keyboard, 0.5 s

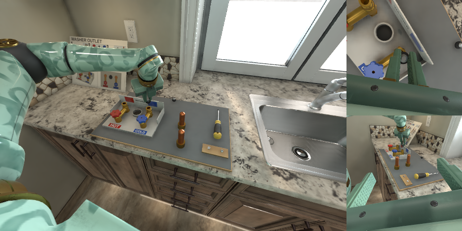R 376 207 64, -77 7 64, 59 -31 75, 110. L -114 342 468, -18 92 36, 87 -1 49, 13. Base. Camera 473, 0 69 72, 100 0 0

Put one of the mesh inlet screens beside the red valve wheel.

L> a101 f18 w28 i2 e14 j1 x1
